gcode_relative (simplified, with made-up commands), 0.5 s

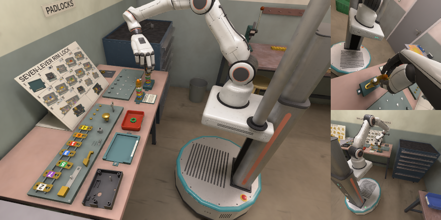R 573 -9 946, -2 2 -100, -76 65 3, 19, tips 22 45 176, 34 85 178, 9 86 178, -14 61 79, -31 59 72. Base. Camera 142 845 1443, 26 -72 -65, -93 -36 3

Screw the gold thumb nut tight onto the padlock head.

G91 G1 X-0.4 Y0.0 Z4.2 A-0.1 B0.2 C10.5 S21.6
M100 (thumb) -1.3 -9.1 1.9
M100 (index) 0.9 6.2 1.3
M100 (middle) 0.1 5.4 1.7
